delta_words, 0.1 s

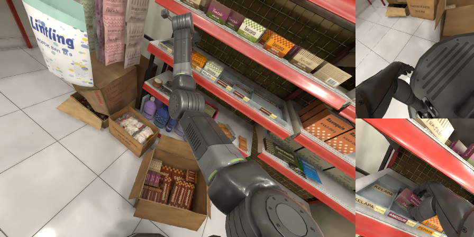R 128 224 745, 15 87 47, 49 -48 73, 23, tips 19 29 124, 24 67 125, 5 66 124, -10 43 56, -22 42 51. L -60 745 -224, 34 93 -16, 44 -31 -85, 96, tips 15 12 123, 21 -106 124, 4 -106 125, -13 -107 122, -28 -104 102. Base. Head -48 29. Camera 1049, 25 70 67, 94 -34 0

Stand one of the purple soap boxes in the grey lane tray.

R right 5 down 7 away 8 tipnear 1 tipright 2 close 15t503540480i497478492m500485494r500500500l501499501 L right 0
